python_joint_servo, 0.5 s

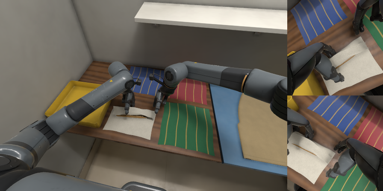R joints 79 36 -92 72 -79 61 -131, 510 24 69, -62 16 -77, 79 7 -61, 78, tips 17 -1 123, 28 93 125, 6 94 124, -13 40 67. L joints 25 38 -33 106 50 -100 50, 487 166 55, -60 -12 -79, -79 -2 61, 78, tips 17 0 124, 28 -94 124, 6 -94 125, -13 -40 67. Torso joints 677. Base. Head 11 50. Camera 125 15 627, 62 13 -77, 20 -98 0
right.servo_j([1.371, 0.628, -1.604, 1.248, -1.387, 1.066, -2.280])
right.gripper.move(0.078)
right.move_thumb(0.017, -0.001, 0.123)
right.move_index(0.028, 0.093, 0.125)
right.move_middle(0.006, 0.094, 0.124)
right.move_ring(-0.013, 0.040, 0.067)
left.servo_j([0.439, 0.668, -0.572, 1.853, 0.881, -1.739, 0.871])
left.gripper.move(0.078)
left.move_thumb(0.017, 0.000, 0.124)
left.move_index(0.028, -0.094, 0.124)
left.move_middle(0.006, -0.094, 0.125)
left.move_ring(-0.013, -0.040, 0.067)
torso.move(0.677)
base.move(0.000, 0.000, 0.000)
head.move(0.199, 0.881)

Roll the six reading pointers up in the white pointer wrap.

right.move_thumb(0.017, -0.001, 0.124)
right.move_index(0.027, 0.094, 0.125)
right.move_ring(-0.013, 0.040, 0.066)
left.servo_j([0.429, 0.678, -0.559, 1.888, 0.890, -1.761, 0.884])
left.move_index(0.028, -0.094, 0.125)
left.move_ring(-0.013, -0.041, 0.067)
